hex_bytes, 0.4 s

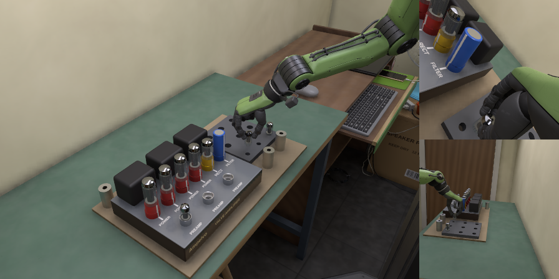R 101 568 823, 0 100 5, -98 -1 19, 13, tips 15 30 124, 24 57 125, 7 59 125, -10 41 58. Base. Camera 653, -1 58 81, 100 1 0

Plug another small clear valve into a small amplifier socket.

BCB75E6908757E960AFFF80080080080080080080080080080080B7F3800800800
